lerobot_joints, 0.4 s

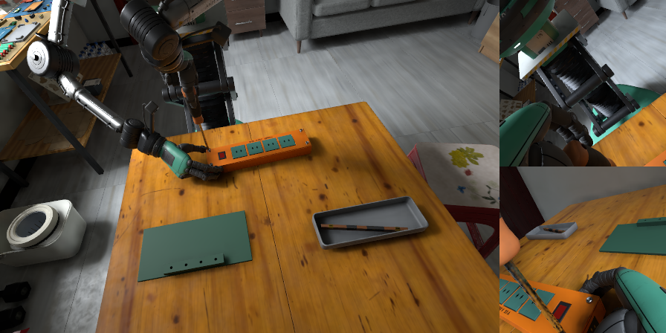R joints 40 35 -66 85 103 -19 4, 475 31 705, -24 80 -55, 96 27 -1, 68, tips 15 7 124, 24 92 125, 6 90 125, -10 43 56, -22 42 51. L joints 100 14 -98 68 127 -104 -125, 453 29 902, -3 -4 -100, 100 1 -3, 24, tips 16 -27 124, 23 -65 125, 6 -67 126, -10 -43 56, -21 -38 54. Torso joints 217. Base. Camera 969 127 1237, -64 1 -77, 13 99 -10
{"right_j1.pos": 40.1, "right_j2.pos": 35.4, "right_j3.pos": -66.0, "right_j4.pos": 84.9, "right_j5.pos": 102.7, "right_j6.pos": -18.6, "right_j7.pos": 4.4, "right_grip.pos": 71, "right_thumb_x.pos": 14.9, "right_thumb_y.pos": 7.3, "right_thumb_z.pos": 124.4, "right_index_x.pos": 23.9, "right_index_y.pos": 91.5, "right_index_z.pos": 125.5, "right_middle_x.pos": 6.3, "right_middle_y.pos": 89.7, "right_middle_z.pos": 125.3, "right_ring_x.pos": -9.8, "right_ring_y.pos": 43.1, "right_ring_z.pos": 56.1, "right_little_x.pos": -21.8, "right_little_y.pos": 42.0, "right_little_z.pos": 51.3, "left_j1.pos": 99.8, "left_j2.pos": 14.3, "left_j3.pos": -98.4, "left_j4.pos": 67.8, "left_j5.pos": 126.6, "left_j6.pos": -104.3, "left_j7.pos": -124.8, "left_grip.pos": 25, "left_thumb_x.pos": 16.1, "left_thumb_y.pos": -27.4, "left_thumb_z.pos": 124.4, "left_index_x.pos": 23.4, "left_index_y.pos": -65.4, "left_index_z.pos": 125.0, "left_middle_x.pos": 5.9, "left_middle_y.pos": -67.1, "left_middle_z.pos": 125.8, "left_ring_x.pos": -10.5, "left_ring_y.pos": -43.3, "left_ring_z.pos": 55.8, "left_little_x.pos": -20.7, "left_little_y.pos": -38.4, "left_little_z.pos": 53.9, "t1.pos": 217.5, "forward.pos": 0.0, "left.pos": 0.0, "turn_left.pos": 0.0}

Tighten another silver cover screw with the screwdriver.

{"right_j1.pos": 40.0, "right_j2.pos": 35.2, "right_j3.pos": -65.8, "right_j4.pos": 84.6, "right_j5.pos": 103.1, "right_j6.pos": -19.0, "right_j7.pos": 3.8, "right_grip.pos": 56, "right_thumb_x.pos": 15.3, "right_thumb_y.pos": 36.2, "right_thumb_z.pos": 120.4, "right_index_x.pos": 22.8, "right_index_y.pos": 75.6, "right_index_z.pos": 125.3, "right_middle_x.pos": 6.4, "right_middle_y.pos": 74.5, "right_middle_z.pos": 123.2, "right_ring_x.pos": -10.0, "right_ring_y.pos": 42.5, "right_ring_z.pos": 55.7, "right_little_x.pos": -21.4, "right_little_y.pos": 41.9, "right_little_z.pos": 51.3, "left_j1.pos": 99.5, "left_j2.pos": 24.6, "left_j3.pos": -97.1, "left_j4.pos": 77.8, "left_j5.pos": 130.3, "left_j6.pos": -88.6, "left_j7.pos": -101.9, "left_grip.pos": 9, "left_thumb_x.pos": 16.9, "left_thumb_y.pos": -54.4, "left_thumb_z.pos": 115.1, "left_index_x.pos": 21.6, "left_index_y.pos": -53.6, "left_index_z.pos": 120.9, "left_middle_x.pos": 5.7, "left_middle_y.pos": -52.2, "left_middle_z.pos": 119.9, "left_ring_x.pos": -10.6, "left_ring_y.pos": -43.4, "left_ring_z.pos": 55.5, "left_little_x.pos": -19.8, "left_little_y.pos": -38.4, "left_little_z.pos": 54.0, "t1.pos": 218.0, "forward.pos": 0.0, "left.pos": -0.1, "turn_left.pos": 0.0}
